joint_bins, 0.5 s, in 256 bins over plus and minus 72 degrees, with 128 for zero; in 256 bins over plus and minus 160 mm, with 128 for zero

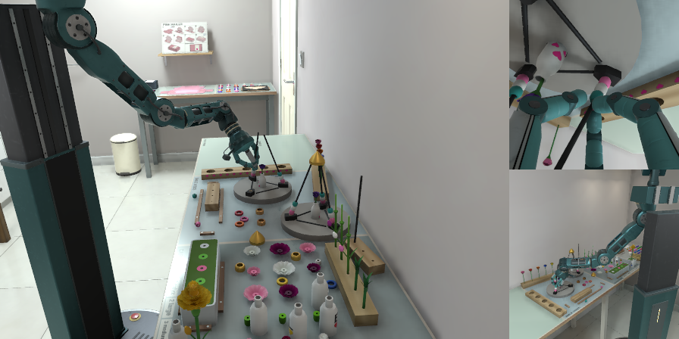R joints -70 35 52 -42 -82 -53, 356 493 89, 24 39 -89, -73 67 10, 12, tips 0 -18 152, 6 3 146, -15 9 152. Torso joints 775. Base. Camera 951 -783 620, -39 85 -36, 91 41 -3

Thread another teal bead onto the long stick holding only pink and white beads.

128 128 128 128 128 128 67 128 128 128 138 134 130 128 128 128 128 128 128 128
